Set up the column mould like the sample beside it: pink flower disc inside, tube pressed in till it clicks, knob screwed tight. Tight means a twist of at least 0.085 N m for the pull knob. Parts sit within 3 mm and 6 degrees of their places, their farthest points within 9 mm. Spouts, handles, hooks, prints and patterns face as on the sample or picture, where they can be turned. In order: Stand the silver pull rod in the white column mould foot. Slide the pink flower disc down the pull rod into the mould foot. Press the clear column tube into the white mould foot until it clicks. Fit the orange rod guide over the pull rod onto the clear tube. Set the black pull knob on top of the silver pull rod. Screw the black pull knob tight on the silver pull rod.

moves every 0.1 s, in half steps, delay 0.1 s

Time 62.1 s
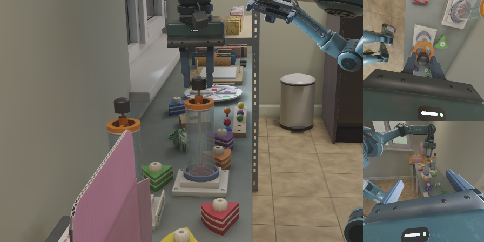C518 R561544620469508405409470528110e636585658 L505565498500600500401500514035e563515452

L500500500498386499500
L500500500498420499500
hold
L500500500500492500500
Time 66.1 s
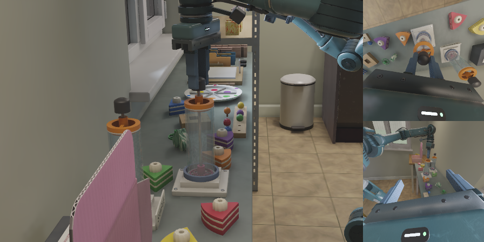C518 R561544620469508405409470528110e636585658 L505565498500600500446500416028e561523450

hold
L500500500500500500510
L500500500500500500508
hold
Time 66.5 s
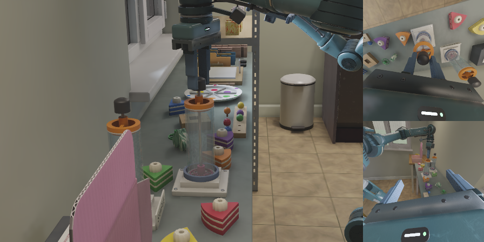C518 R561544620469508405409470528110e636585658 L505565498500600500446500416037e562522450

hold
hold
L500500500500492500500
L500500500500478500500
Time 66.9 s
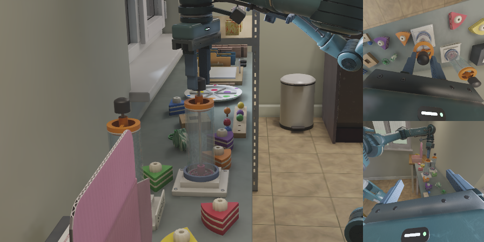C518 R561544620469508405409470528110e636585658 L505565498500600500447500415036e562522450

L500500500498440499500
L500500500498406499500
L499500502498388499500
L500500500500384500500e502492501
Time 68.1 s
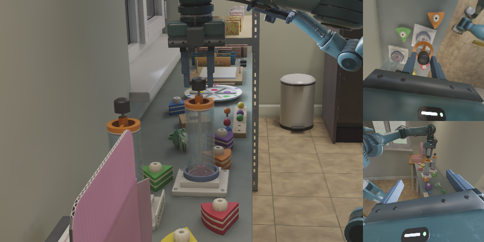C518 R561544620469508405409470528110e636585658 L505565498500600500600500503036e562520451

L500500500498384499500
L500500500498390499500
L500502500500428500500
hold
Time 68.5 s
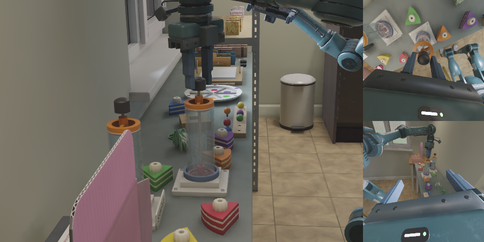C518 R561544620469508405409470528110e637585658 L505565498500600500569500572036e562519451

L500500500500496500500
hold
L500500500500492500500
L501500498500454500500e502492501
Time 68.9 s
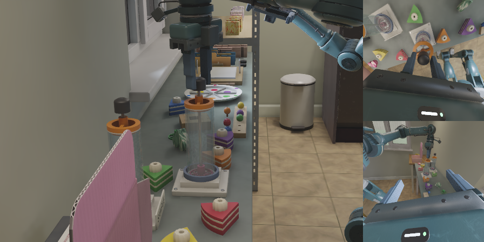C518 R561544620469508405409470528110e637585658 L505565498500600500565500576036e562519451

L501500498498412499500
L500500500498390499500
L499500502498384499500
L500500500500384500500e504490500
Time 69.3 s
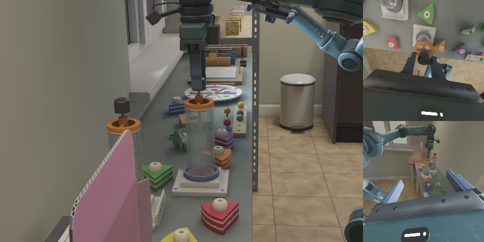C518 R561544620469508405409470528110e636585658 L505565498500600500509500600036e563518451

L500500500500384500500
L500498500498384499500
L500500500498382499500
L500500500498382499500
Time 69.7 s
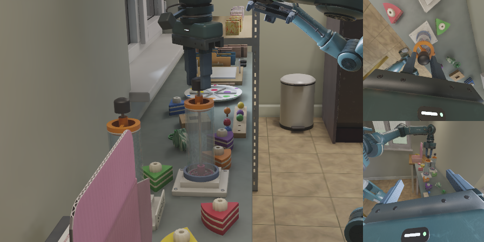C518 R561544620469508405409470528110e636585658 L505565498500600500433500574036e563516451

L500500500498382499500e503488504
L500500500498384499500
L500500500498382499500
L500500500500382500500
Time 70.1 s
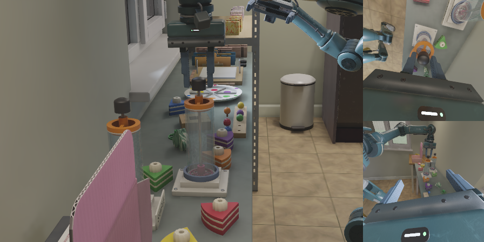C518 R561544620469508405409470528110e636585658 L505565498500600500400500500036e563514452

L500500500500390500500
L500500500498430499500
L500500500498472499500
hold
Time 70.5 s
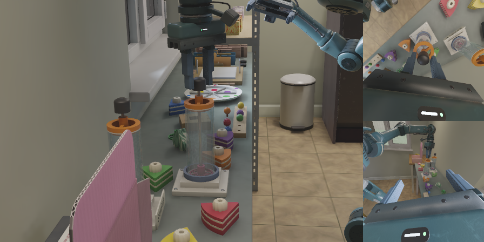C518 R561544620469508405409470528110e636585658 L505565498500600500419500441036e564513452

hold
L500500500500510500488e502494501
L500502500502524501500
L500500500502560501500
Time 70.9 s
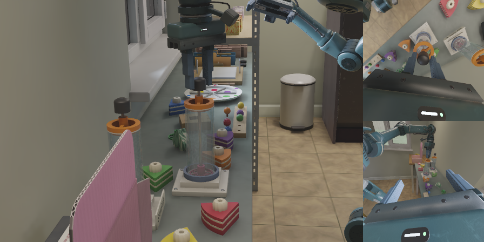C518 R561544620469508405409470528110e636585658 L505565498500600500418500442034e564513452

L500500500502594501500
L500502500500612500494
L500502500500616500500e497504501
L500502500502618501500
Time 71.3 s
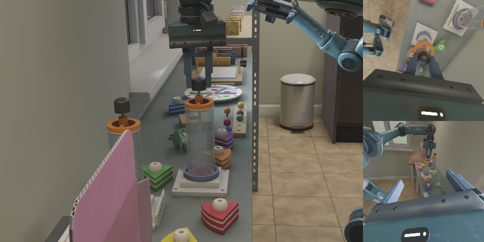C518 R561544620469508405409470528110e636585658 L505565498500600500400500507028e563515451

L500502500502618501500
L500502500502616501500
L499502502503616499500e498506499
L499502502503618499500
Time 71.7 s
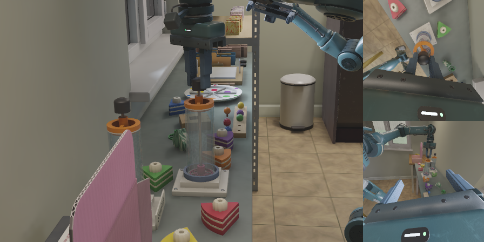C518 R561544620469508405409470528110e636585658 L505565498500600499438500578028e563516451

L499502502502618501500
L500502500502616501500
L500502500503618499500e501504498
L500502500503618499500
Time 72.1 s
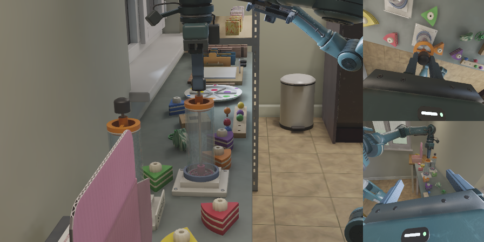C518 R561544620469508405409470528110e637585658 L505565498500600499516501599028e562518451

L499502502503618499500
L501502503503616499500
L502502501503616499500e498504499
L502502501503618499500
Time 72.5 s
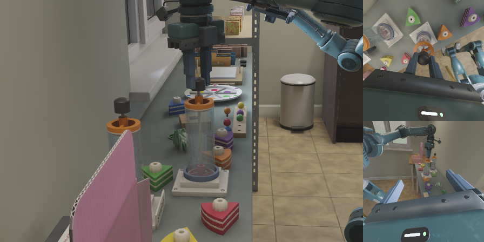C518 R561544620469508405409470528110e636585658 L505565498499600499584501554028e562519451

L500502500504618497500
L500502500502616496500
L500502500501616498500e500502500
L503502499501616498500
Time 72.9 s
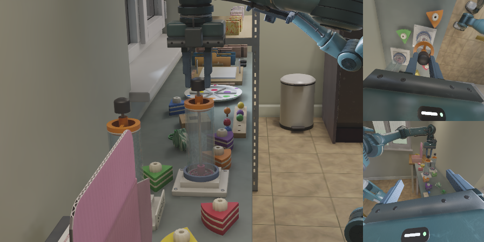C518 R561544620469508405409470528110e636585658 L505565498499600500599501484028e562520451

L503502499501618498500
L500502500501618498500
L500502500501618498500e496504503
L500502500500616500500
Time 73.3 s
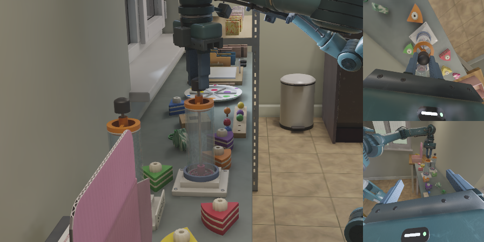C518 R561544620469508405409470528110e636585658 L505565498499600500554500416028e562521450

L500502500500616500500
L500502500500618500500e500502500
L500502500502610501500
L500502500500570500500
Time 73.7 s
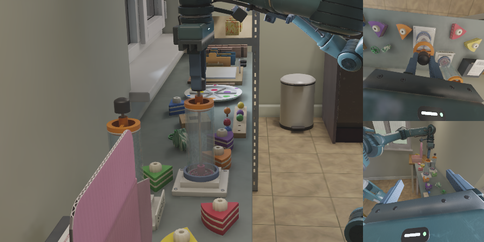C518 R561544620469508405409470528110e636585658 L505565498500600500475500403028e561522450

L500502500500528500500
hold
hold
L498502499500500500510
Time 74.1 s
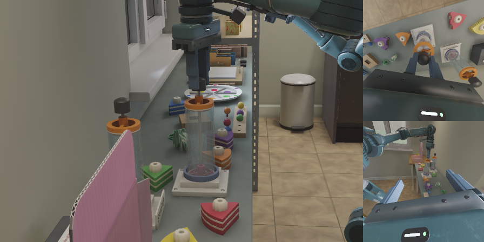C518 R561544620469508405409470528110e636585658 L505565498500600500446500416028e561522450

L498502499500500500508
hold
hold
L502498501500498500500
L499498502500490500500
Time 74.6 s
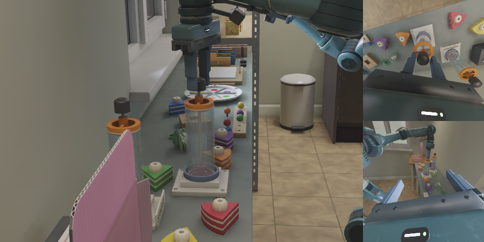C518 R561544620469508405409470528110e636585658 L505566498500600500446500416036e561522450

L499498502500478500500
L500500500500442500500
L500500500500406500500e502490501
L500500500500388500500
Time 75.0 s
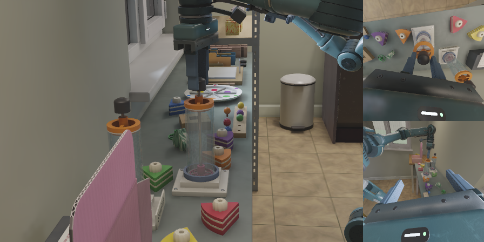C518 R561544620469508405409470528110e636585658 L505565498500600500463500407036e561522450

L500498500498384499500
L501500498499382497500
L500500500500382500500
L500500500500382500500
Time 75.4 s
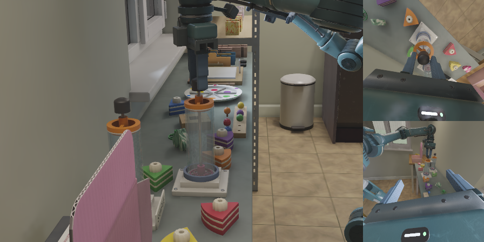C518 R561544620469508405409470528110e636585658 L505565498500600500542500409036e562521451

L500500500498384499500e501490503
L500500500498384499500
L500500500498382499500
L500500500500382500500
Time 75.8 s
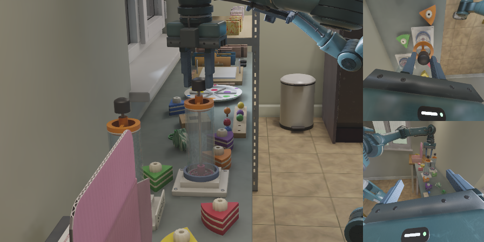C518 R561544620469508405409470528110e636585658 L505565498500600500592500461036e562520451

L500502500500382500500e503492499
L500500500500384500500
L500500500498384499500
L500500500498382499500
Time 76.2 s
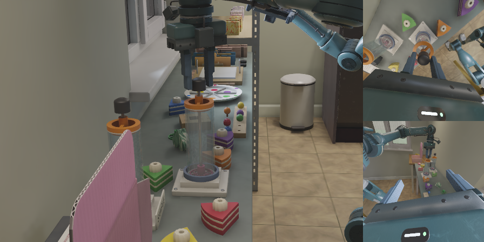C518 R561544620469508405409470528110e636585658 L505565498500600500586500551036e562519451

L500500500498382499500e504490502
L500500500498384499500
L500498500498384499500
L500500500498382499500
